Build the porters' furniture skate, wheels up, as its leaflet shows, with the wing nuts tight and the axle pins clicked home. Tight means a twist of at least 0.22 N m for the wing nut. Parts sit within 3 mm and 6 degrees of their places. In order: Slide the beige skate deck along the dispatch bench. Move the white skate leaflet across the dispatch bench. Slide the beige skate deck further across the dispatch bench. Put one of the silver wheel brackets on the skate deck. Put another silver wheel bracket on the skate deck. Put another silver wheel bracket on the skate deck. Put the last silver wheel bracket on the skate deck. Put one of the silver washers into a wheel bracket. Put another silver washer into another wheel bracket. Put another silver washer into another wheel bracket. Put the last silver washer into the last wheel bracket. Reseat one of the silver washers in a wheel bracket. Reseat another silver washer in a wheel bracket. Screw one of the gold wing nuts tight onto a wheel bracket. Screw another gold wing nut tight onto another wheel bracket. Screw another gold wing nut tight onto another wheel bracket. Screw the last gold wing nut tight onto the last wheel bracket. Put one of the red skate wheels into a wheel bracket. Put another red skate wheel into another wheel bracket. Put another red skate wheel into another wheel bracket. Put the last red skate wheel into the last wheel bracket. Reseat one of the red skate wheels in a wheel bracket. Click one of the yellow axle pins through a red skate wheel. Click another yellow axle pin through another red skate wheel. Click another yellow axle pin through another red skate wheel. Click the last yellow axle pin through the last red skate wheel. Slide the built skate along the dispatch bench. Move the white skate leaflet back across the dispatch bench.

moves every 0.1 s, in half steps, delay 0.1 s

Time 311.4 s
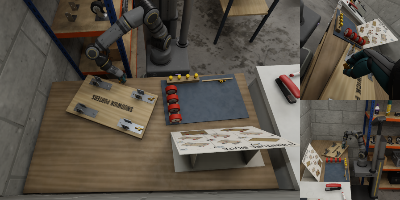C564 R441699378501600500581499442007t513529604i520546605m505550605e484636424

R404550497499546502500
R447550497
hold
hold
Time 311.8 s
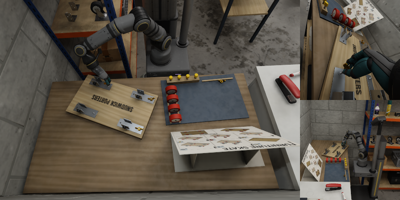C564 R426705379501600500565500424007t513529604i520546605m505550605e478639421

hold
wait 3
R500500500
R502502501499500497500
R508508502498500495500
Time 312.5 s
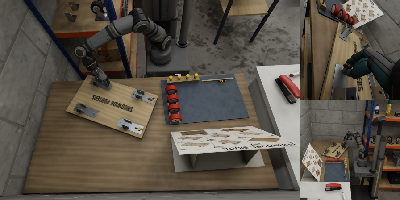C564 R425707378500600500564500423007t513529604i520546605m505550605e477640421

R510512503
R508512502
R504510502499500497500
R500508500
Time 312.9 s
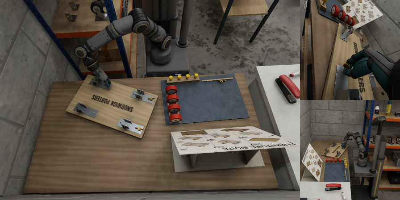C564 R426708379502600499564498423007t513529604i520546605m505550605e477640421

R500506500
R501504498t500510497i499496499
hold
hold
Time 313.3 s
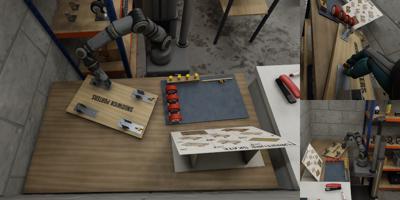C564 R426709379503600499564497423007t513529604i520546605m505550605e477640420

R499500497
R499498497
hold
R497500496
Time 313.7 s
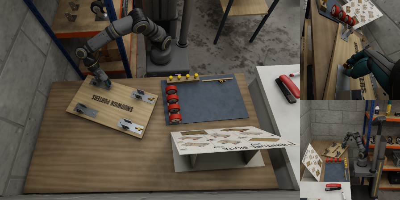C564 R426709379503600499564497423007t513529604i520546605m505550605e477640420

hold
hold
R498502499
hold
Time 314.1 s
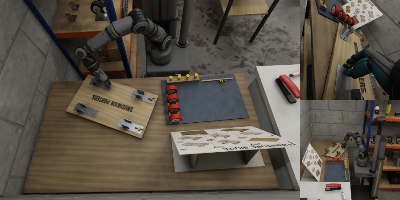C564 R426709378503600499564497423007t513529604i520546605m505550605e476640420

R500504500
hold
hold
hold
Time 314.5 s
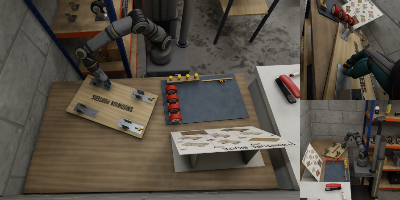C564 R426710379503600499564497423007t513529604i520546605m505550605e476640420

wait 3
R503498499
hold
hold
R500500500
hold
hold
R500504500
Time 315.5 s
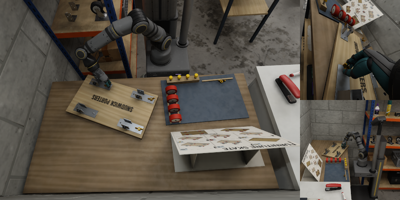C564 R426710379503600499564497423007t513529604i520546605m505550605e476640420

R500508500
hold
R501506498
hold
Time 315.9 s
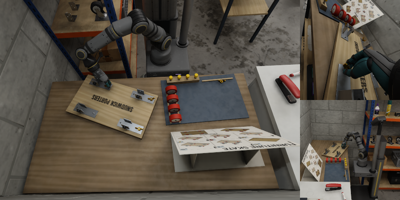C564 R426711379503600499564497423007t513529604i520546605m505550605e476641420

hold
Rt500508497i499497499m500495498
R503498499t500503499i500499499m500498499
R502492496501500503500t500499500i500501500m500501500
R502486492502502505500t500499500i500502500m500502500
R508484493503508506500t500499500i500503500m500502500
R514484494502516505500t500498500i500503500m500503500
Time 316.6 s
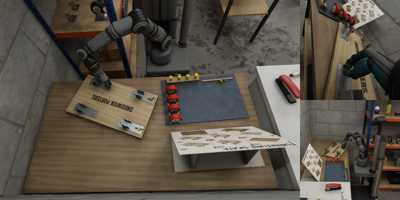C564 R426710378502600499564498423010t513526605i520547605m505551605e477640420

R523488494501524503500t500496499i500507500m500506500
R528494494500530500500t500490499i500513500m500511500
R529498488500534500500t500490499i500513500
R526498480500536500500t500493500m500505500
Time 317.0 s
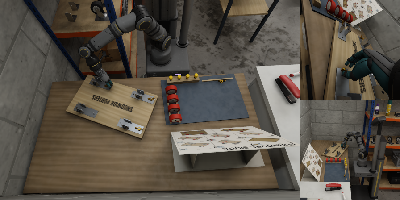C564 R429708377500600500554500416028t512519604i520557605m505560605e483636424

R521498473500536500500t500496500
R513498466500534500500
R506500463500528500500t502502500
R498500461500522500500t502505500
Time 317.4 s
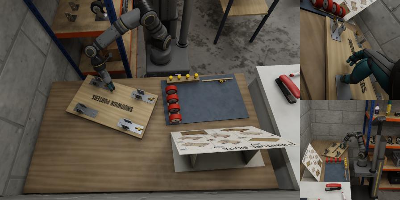C564 R432708374500600500540500408041t511510604i520563605m505563605e486634426

R488500462500514500500t502507500e499508479
R479500467500510500500t501508500
R471500474t500508500
R466502482500504500500t499508500
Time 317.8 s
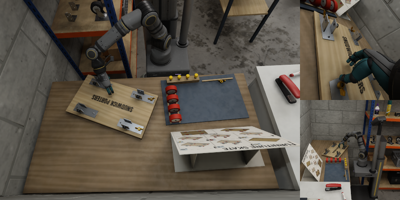C564 R430708369500600500530500405038t515513605i520563605m505563605e486635423

R463500494500504500500t498506500
R461500505t496504500
R467500516500504500500t495501499
R474500525499504502500
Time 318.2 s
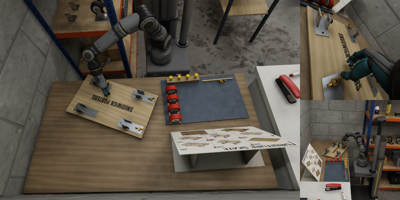C564 R425708368500600500528500404030t515520605i520563605m505563605e483637421

R482502531499506502500t496497500
R491502534t496495500
R502502535500504500500t497493501
R512502533500504500500t498492501
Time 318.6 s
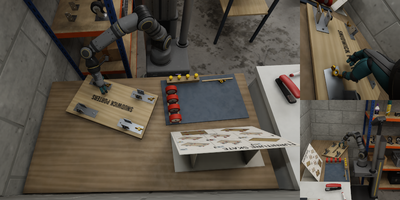C564 R423708371500600500526500403029t512522604i520563605m505563605e483637422

R521500529501504498500t500491501
R527500521501504498500t501492501
R533500510500504500500t502494500
R534500500500504500500t504496500
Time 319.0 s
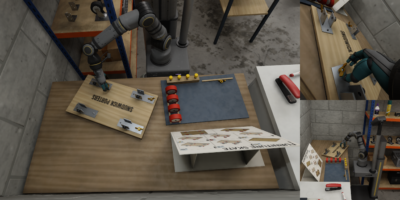C564 R425708376500600500523500403037t509514604i520563605m505563605e486634426

R535500489500504500500
R531498480500504500500t505499500
R525498470500504500500t505501501
R516500465500506500500t505503501
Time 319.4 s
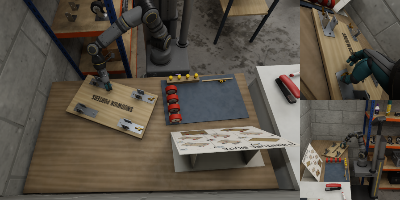C564 R430708375500600500521500402041t511510604i520563605m505563605e489633429

R504500462t504505500
R494500461500504500500t503507500
R484500467500504500500t502508500
R474500473500504500500t501508499
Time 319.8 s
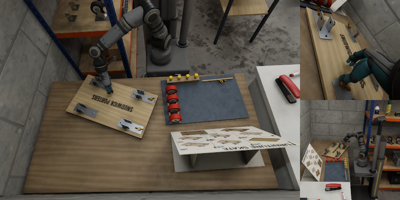C564 R431708370500600500519500402040t515510605i520563605m505563605e488634426

R466502482500504500500t499508499
R462500491500504500500t498507499
R463500501500506500500t496505499
R464500513t495503500
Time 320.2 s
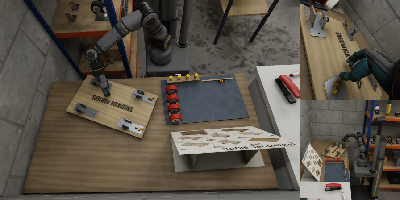C564 R427708367500600500517500402034t517517604i520563605m505563605e486635423

R470500523500506500500t494500500
R478500529
R488502532500504500500t495496500
R498502535500504500500t496495500
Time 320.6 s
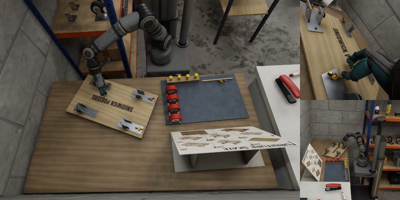C564 R422708370500600500514500401029t513522604i520563605m505563605e484636423

R508502531500504500500t497493501
R518500525500504500500t498492501
R518500516t500492501
R513500509t501493501
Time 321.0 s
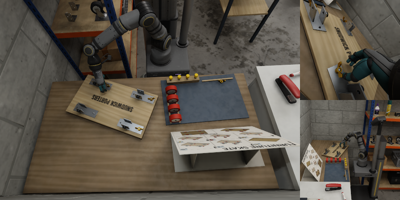C564 R423709375500600500512500401032t509519604i520563605m505563605e485635425

Rt503495500
Rt504496500
hold
Rt504498500
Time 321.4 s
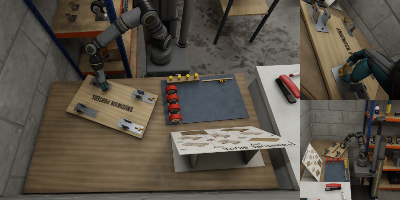C564 R424709376500600500512500401037t510514604i520563605m505563605e486634427

Rt504499500
R504500500t504500501
R513500505500502500500t504500501
R522498505t504501501
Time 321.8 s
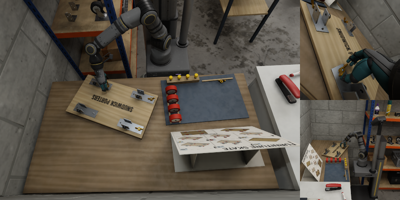C564 R424709376500600500512500401038t512513605i520563605m505563605e487634427

R531500501500504500500
R531498492500504500500t503501500
R531500480500506500500
R524500472t503502499
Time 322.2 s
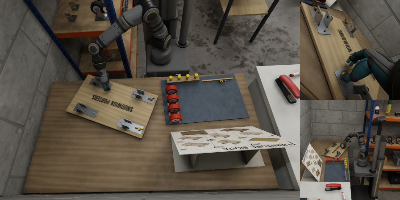C564 R428709376500600500510500401038t513513605i520563605m505563605e490632430

R514500464500506500500t503503499
R504500462t503504499
R493500462500504500500t502505500
R484500467500504500500
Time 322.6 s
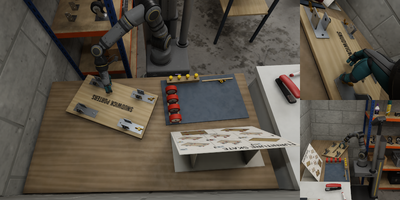C564 R430709371500600500507500400038t515512604i520563605m505563605e490633429

R475500474500504500500t499506500
R467500481500504500500
R464500490500504500500t497505499
R463500501500506500500t496504499
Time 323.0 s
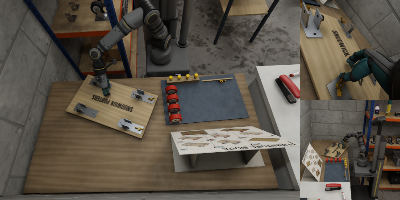C564 R428709368500600500506500400036t517515605i520563605m505563605e488634426

R464500513t495503499
R468500522500506500500t495501500
R476500528t495499500
R487502534500504500500t495497500
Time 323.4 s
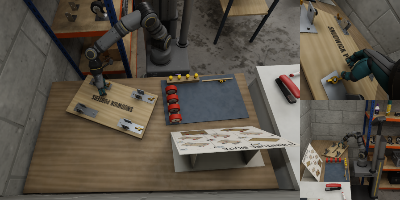C564 R422709369500600500502500400030t514521604i520563605m505563605e485635424

R498502535t496495500
R509502534500504500500
R518500530500504500500t498493501
R526500523500504500500t500493501
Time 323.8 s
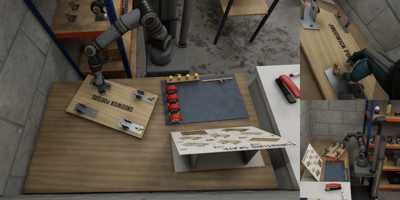C564 R421709373500600500501500400031t510520603i520563605m505563605e486634426

R531500514500504500500t501493501
R534500504500504500500t503494501
R535500493502504501500
R533500484502504501500t505497500
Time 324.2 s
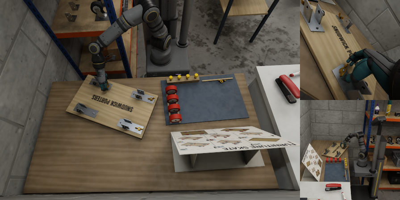C564 R426709376500600500498500400037t509514604i520563605m505563605e490632431

R526500475500504500500t505499500
R519500467500506500500t505501500
R508500463t505503500
R498500461500506500500t504504500
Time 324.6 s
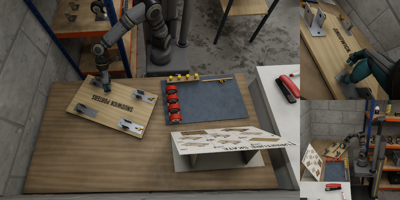C564 R429709374500600500496500400041t511510605i520563605m505563605e492632432

R487500464t504506500
R477500470500504500500t502507500
R468500479500504500500t501508500
R464500488500504500500t499508499
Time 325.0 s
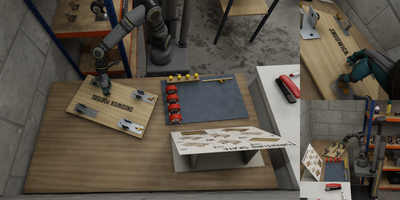C564 R428709369500600500494500400040t516511605i520563605m505563605e490632429

R462500498500504500500t498507499
R464500508500504500500t496505499
R467500519499506502500t495503500
R473500526t494501500
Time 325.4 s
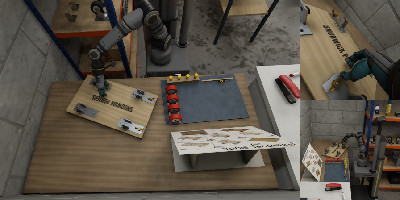C564 R423709368500600500492500400032t517519604i520563605m505563605e487634425

R483500532500504500500t494499500
R493500535500504500500t495497500
R505502534500504500500t496495500
R516502531500504500500t497493500
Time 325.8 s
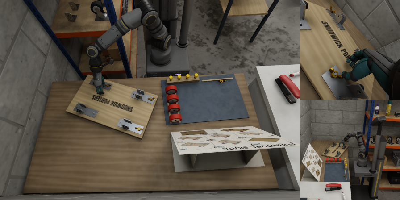C564 R420709372500600500489500401029t512522604i520563605m505563605e487634426

R525502526500504500500t498493501
R529500518500504500500t500493501
R533500506500504500500t502493501
R530500498
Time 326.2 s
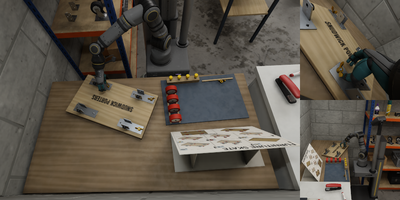C564 R423709376500600500487500401034t509517604i520563605m505563605e490632431

R522500493t504495500
hold
Rt505499500
Rt506501500
